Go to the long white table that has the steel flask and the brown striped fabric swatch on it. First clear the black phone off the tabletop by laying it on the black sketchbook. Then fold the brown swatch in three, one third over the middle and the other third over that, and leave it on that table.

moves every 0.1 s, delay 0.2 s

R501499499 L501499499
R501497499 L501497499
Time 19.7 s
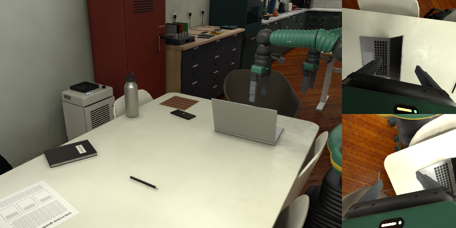C524 R682637639500600500436500423110e740554589 L598625576500600500435500424110e659560527

R500492500e499494501 L501492499e499494501
R500486500e499487501 L501486500e499488501
R501481499e499481501 L501481500e499482501
R501477499e500479500 L501477499e499480501
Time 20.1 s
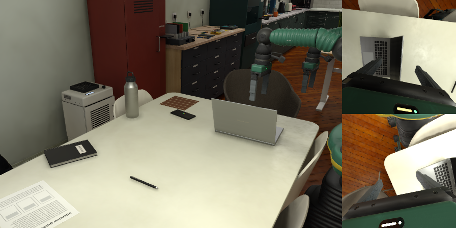C524 R682633639500600500436500423110e740551589 L598621576500600500435500424110e659557527

R501472499e500479500 L501472499e499479501
R501473499e500479500 L501473499e499480501
R501476499e499479501 L500476499e499480501
R501478500e499479501 L500478500e499480501
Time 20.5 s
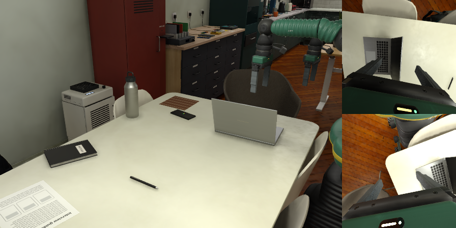C524 R682623639500600500436500423110e741542589 L598611576500600500435500424110e659548527

R501479500e499479501 L501478500e499480500
R501480499e499479501 L501480499e499480500
R501479499e499479501 L501479499e500479500
R500478499e499479501 L501478499e499479501
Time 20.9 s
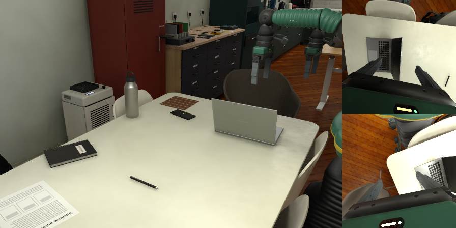C524 R682615639500600500436500423110e741533589 L598603576500600500435500424110e659539527

R500478499e499479501 L501478499e499479501
R501477499e499479500 L500477499e499480501
R501478499e499479500 L501478500e499480501
R501478500e499479501 L501478499e499480500
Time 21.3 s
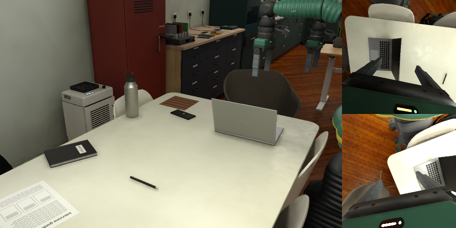C524 R682604639500600500436500423110e740524589 L598592576500600500435500424110e659530527

R501478500e499479501 L501478499e499480500
R501479499e499479501 L501478499e499480501
R501481499e499479501 L501481499e500480501
R501485499e498480501 L501485499e500480501
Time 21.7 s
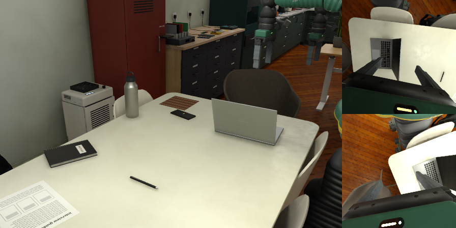C524 R682597639500600500436500423110e740515589 L598585576500600500435500424110e659521527

R501491499e499488501 L501491500e499488500
hold
hold
hold
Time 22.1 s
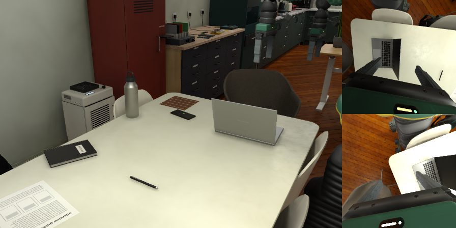C524 R682593639500600500436500423110e740509589 L598581576500600500435500424110e659515527

hold
hold
B499494501
B496481504
B493467507
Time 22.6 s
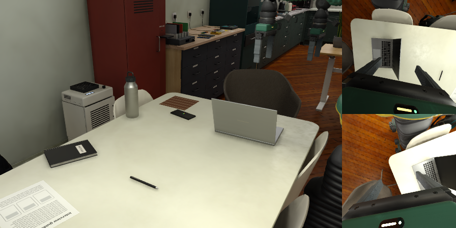C524 R682593639500600500436500423110e741509589 L598581576500600500435500424110e660516528

B491456508
L510495507 B489448509
B488444511
B488444511
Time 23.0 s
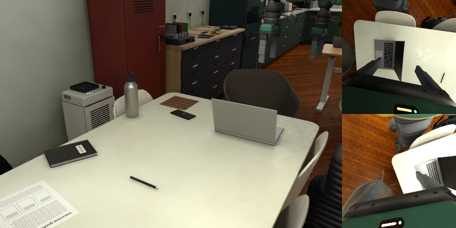C524 R694593650500600500438501422110e754509601 L612581584500600500437500422110e675515538

B489448510
B490455509
B492465508
B495477505
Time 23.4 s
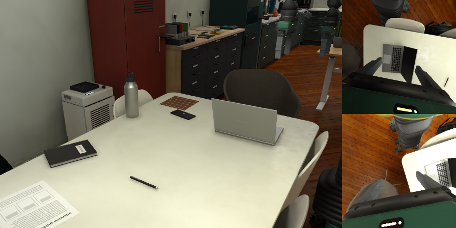C524 R711593665500600500440500420110e771509617 L631581597500600499440499420110e693516551

B498490502
B500496501
B500493502
B499486504
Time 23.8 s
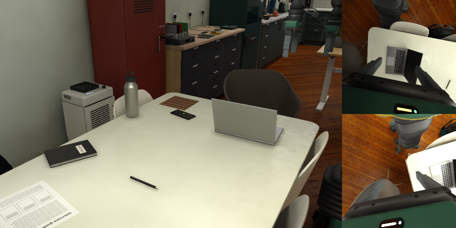C524 R715593669500600500441500419110e775509622 L635581600500600499441499420110e698516554

B498479505
B498473507
B498468509
B497463510
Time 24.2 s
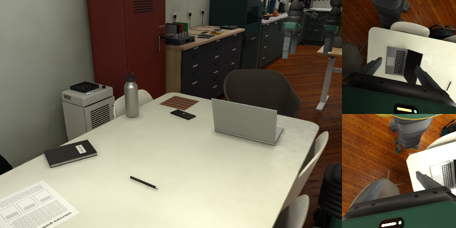C524 R716593671501600501442501418110e780509628 L637581601501600500442501419110e704515560

B497459512
B497455514
B496451515
B496446515
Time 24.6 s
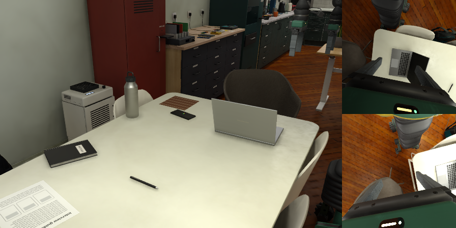C524 R724593684500600500445500417110e790509643 L648581612500600500445500417110e716516572

B496442516
B496438518
B496436519
B495434519
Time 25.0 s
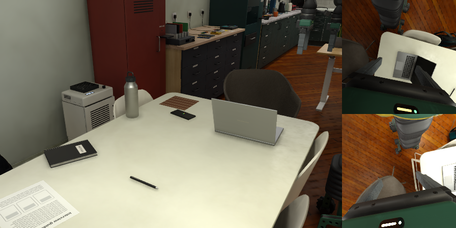C524 R736593703500600500450500414110e802509664 L664581627500600500450500414110e733516589

B495432519
B495430520
B496429520
B496429520
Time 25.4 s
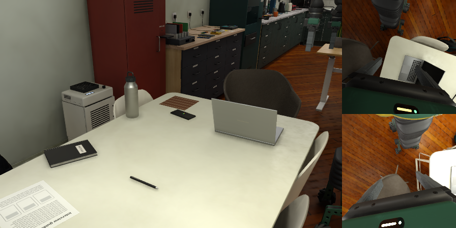C524 R747593725500600500455500411110e816509690 L680581644500600500455500411110e751516611

B495429521
B495429521
B496430520
B496432519
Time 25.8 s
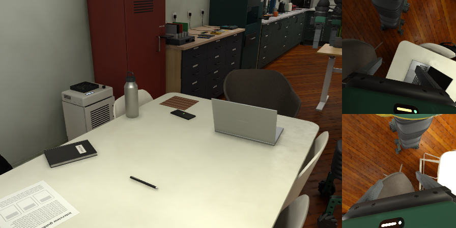C524 R756593746500600500460500408110e828509718 L694581661500600500460500408110e768516635

B495435519
B495437518
B496440517
B497444516
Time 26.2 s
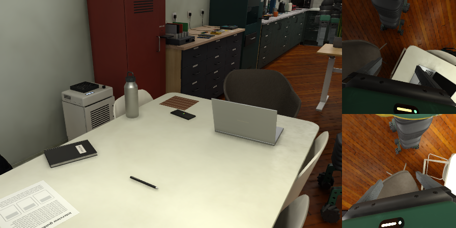C524 R766593771500600500467500406110e838509744 L709581683500600500466500406110e783516658

B496447515
B496451514
B497456513
B498461511
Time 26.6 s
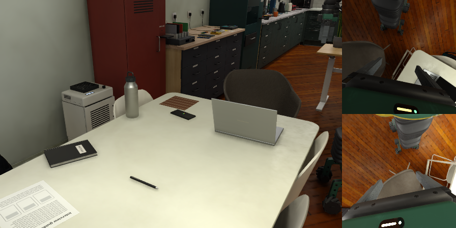C524 R771593790500600500471500404110e844509766 L719581699500600500471500404110e794516677

B497466510
B498471508
B498477507
B499483505
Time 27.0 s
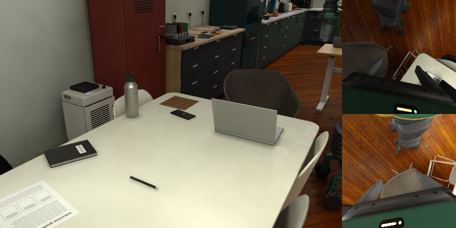C524 R774593802500600500474500403110e848509781 L725581710500600500474500403110e801516690

B499488503
B499494502
B500497501
B501495501
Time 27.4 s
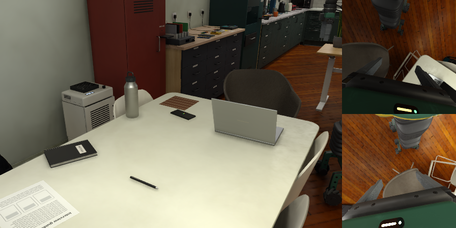C524 R775593807500600500475500403110e849509786 L727581713500600499475500403110e803516695

B502490503
B502485505
B503479506
B504474507
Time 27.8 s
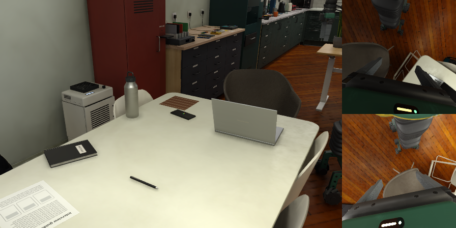C524 R774593808500600501476501403110e849509790 L727581714501600500476500403110e804516699

B505470509
B505466511
B506462512
B507458513
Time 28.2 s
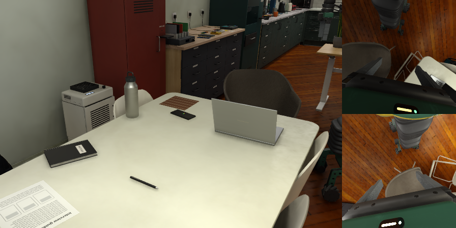C524 R774593820500600500479500402110e849509803 L729581725500600500478500402110e806516711

B508454514
B508449515
B509446516
B509443517
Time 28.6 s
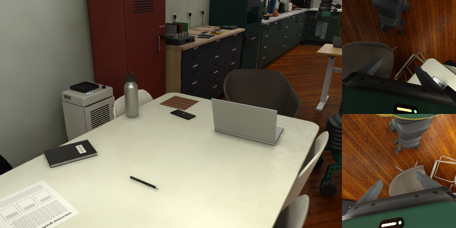C524 R772593834500600500482501402110e847509823 L731581738500600500482500402110e808516729

R501499502 B510440518
B510437519
B511435520
B511433520
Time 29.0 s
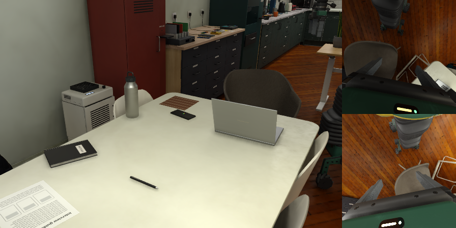C524 R769593856500600500488500401110e844509850 L733581757500600500488500401110e811516753

B511432520
B512431521
B512430521
B512429521
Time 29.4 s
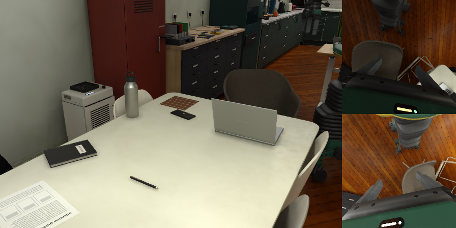C524 R762593884500600500495500400110e839509879 L734581783500600500495500400110e812516781

B512429522
B512429522
B512429521
B512430521
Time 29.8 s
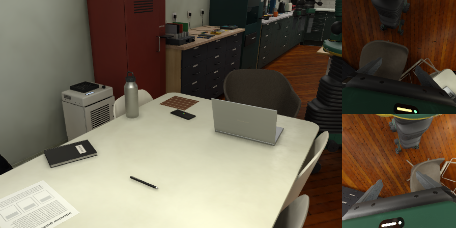C524 R754593909500600500502500400110e831509910 L733581807500600500502500400110e811516810

B511432521
B511433520
B511435519
B510438519
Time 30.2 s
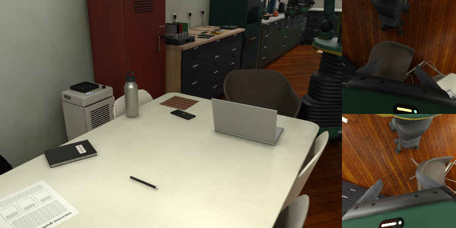C524 R745593934500600500508500400110e822509939 L730581830500600500508500400110e808516838

B510440518
B509443517
B509446516
B508450515
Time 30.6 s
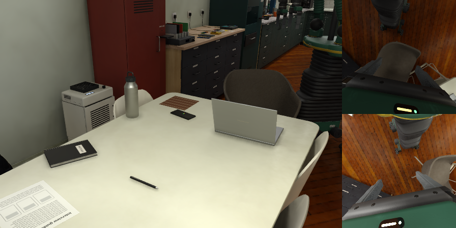C524 R737593952500600500513500401110e812509964 L727581848500600500513500401110e804516862

B508453514
B507457513
B506461512
B505466511
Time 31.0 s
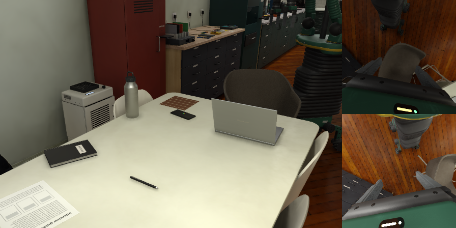C524 R728593969500600500518500402110e803509983 L724581864500600500518500402110e800516881

B505471509
B504475507
B503479506
B502484505
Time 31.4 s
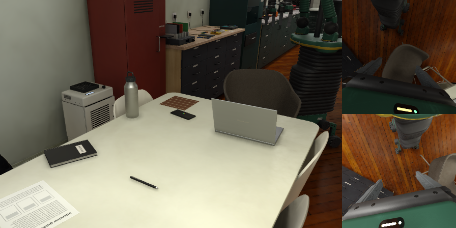C524 R722593980500600500521500402110e797509995 L721581875500600500521500402110e797516893

B502490503
B501495501
B501497501
B504495501
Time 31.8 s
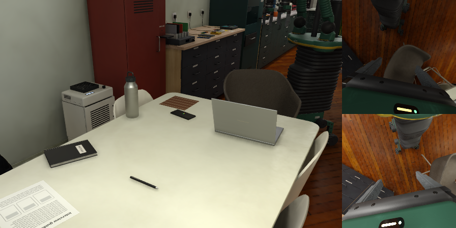C524 R720593984500600500522500403110e795509999 L719581879501600500522500402110e795516898

B509489502
B514482504
B519475505
B524469505
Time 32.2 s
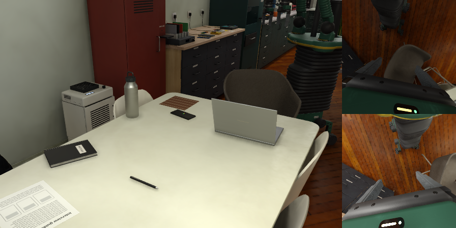C524 R717592984500600501523501403110e790509999 L718581879500600500523500403110e791516901

B528465506
B531461507
B534457508
B537454509
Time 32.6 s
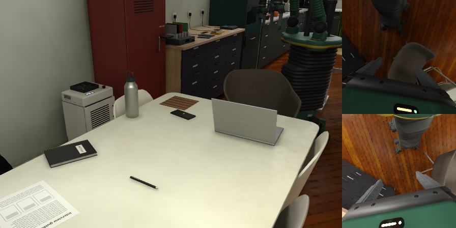C524 R702593995500600500524500403110e774509999 L704581890500600500524500403110e777516913

B539452510
B541449510
B542447510
B543446510
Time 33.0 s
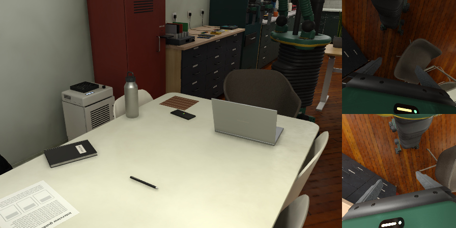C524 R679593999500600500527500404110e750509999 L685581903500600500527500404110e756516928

B543446510
B542447510
B541448509
B540450509
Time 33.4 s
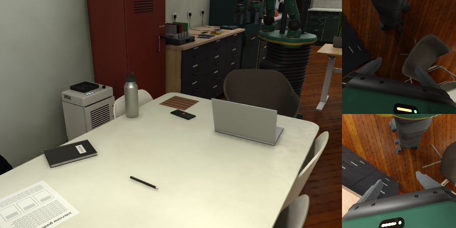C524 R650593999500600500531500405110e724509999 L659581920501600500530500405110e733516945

B537453509
B534457508
B531461507
B528465507
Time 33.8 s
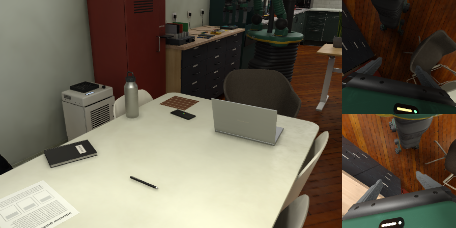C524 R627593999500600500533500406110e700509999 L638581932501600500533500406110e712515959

B524470506
B519475505
B515481503
B510487502
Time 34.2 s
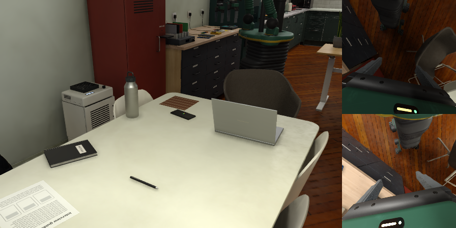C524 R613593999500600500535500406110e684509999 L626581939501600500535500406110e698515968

B505493501
hold
hold
hold
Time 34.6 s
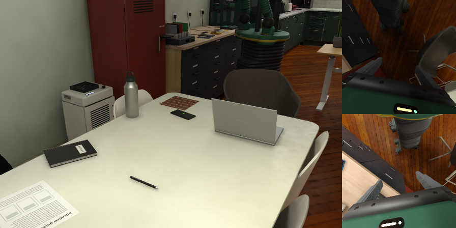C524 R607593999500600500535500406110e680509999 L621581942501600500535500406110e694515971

hold
hold
hold
hold
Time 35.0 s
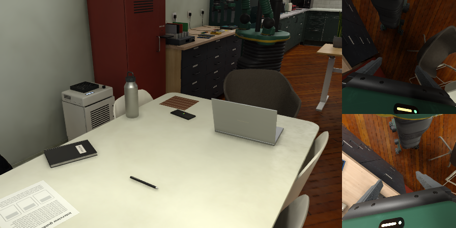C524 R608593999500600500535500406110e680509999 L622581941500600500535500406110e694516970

hold
hold
hold
B504500502
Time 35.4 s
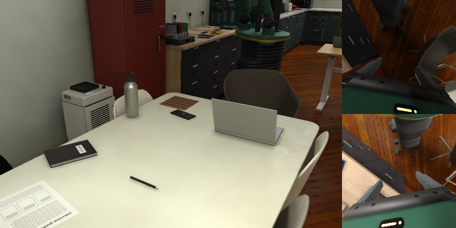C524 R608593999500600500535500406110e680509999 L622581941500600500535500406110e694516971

B512499505
B520498508
B528498511
B536498514
